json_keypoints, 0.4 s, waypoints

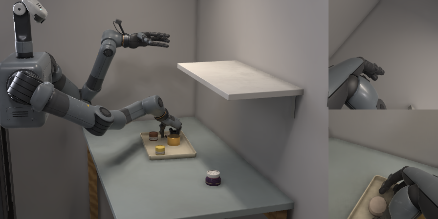R 634 228 19, -10 39 -92, 99 11 -6, 31, tips 17 14 124, 26 78 125, 6 44 75, -13 40 67. L 584 236 454, 76 -64 -11, -64 -76 -5, 96, tips 17 13 122, 29 -106 124, 6 -107 125, -18 -107 121. Camera 403 -1861 754, 9 96 -28, 100 -10 0
{"right": {"points": [645.4, 181.5, 128.4, 608.7, 225.6, 20.0, 658.9, 231.3, 17.1], "thumb": [17.1, 13.9, 123.7], "index": [26.4, 78.5, 125.0], "middle": [5.6, 43.7, 75.1], "ring": [-13.1, 40.4, 66.9]}, "left": {"points": [493.0, 312.4, 467.0, 547.1, 191.6, 450.9, 621.9, 280.2, 456.3], "thumb": [16.8, 12.6, 122.0], "index": [29.1, -105.9, 123.5], "middle": [5.6, -106.9, 124.6], "ring": [-18.0, -107.0, 121.0]}}

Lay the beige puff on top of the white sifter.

{"right": {"points": [644.9, 181.7, 126.9, 611.9, 226.3, 18.4, 654.7, 231.1, 15.9], "thumb": [17.1, 19.1, 123.7], "index": [26.4, 73.7, 125.0], "middle": [5.6, 43.8, 75.4], "ring": [-13.2, 40.4, 66.4]}, "left": {"points": [492.8, 312.4, 466.9, 547.1, 191.8, 450.8, 621.7, 280.4, 456.2]}}
